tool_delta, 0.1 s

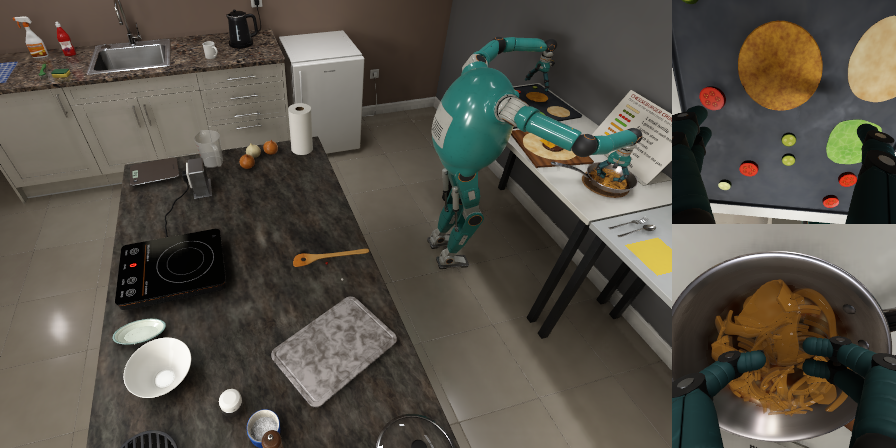R 1298 1244 1617, 0 100 0, -80 0 60, 33, tips 0 -26 130, 12 25 131, -12 25 131. L 1224 1177 2463, 0 100 0, 37 0 -93, 126, tips 0 84 140, 12 -82 141, -12 -83 142. Base. Camera 2151, 0 69 72, 100 0 0

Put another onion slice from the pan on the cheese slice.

R499500508500500500499t500500500i500500500m500500500 L500500500t500500500i500500500m500500500 B500500500
